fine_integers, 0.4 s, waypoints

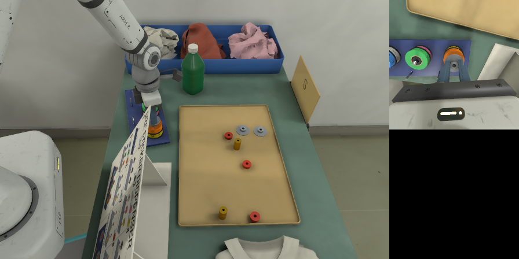R 448 225 82, 0 -4 -100, 0 -100 4, 18. Base. Camera 365 -398 720, 22 62 -75, 95 -32 1
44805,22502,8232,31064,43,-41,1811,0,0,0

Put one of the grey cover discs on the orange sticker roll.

44827,22616,7100,30987,25,-67,1322,19,1,0
